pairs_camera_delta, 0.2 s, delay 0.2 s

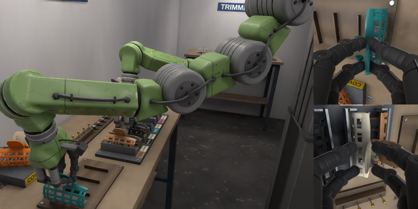R -115 71 908, -12 99 2, -20 0 -98, 17, tips 18 -18 147, 18 16 146, -18 15 146, -18 -17 146. L -225 176 618, 5 77 64, -26 63 -73, 0, tips 19 7 146, 18 -6 146, -18 -6 146, -18 7 147. Base. Camera 1333, 4 -94 -35

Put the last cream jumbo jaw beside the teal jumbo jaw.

R: position x=+13 y=-52 z=+32 rotation rx=-0.2 ry=-0.1 rz=+0.1 grip=-17 thumb thumb_x=+0 thumb_y=+10 thumb_z=-3 index index_x=+0 index_y=-12 index_z=-5 middle middle_x=+0 middle_y=-12 middle_z=-5 ring ring_x=+0 ring_y=+12 ring_z=-4 | L: position x=+6 y=-77 z=-22 rotation rx=-0.1 ry=+0.0 rz=+0.0 thumb thumb_x=+0 thumb_y=-15 thumb_z=-8 index index_x=+0 index_y=+23 index_z=-13 middle middle_x=+0 middle_y=+24 middle_z=-14 ring ring_x=+0 ring_y=-23 ring_z=-13 | base forward=+0 left=+0 turn_left=+0.0
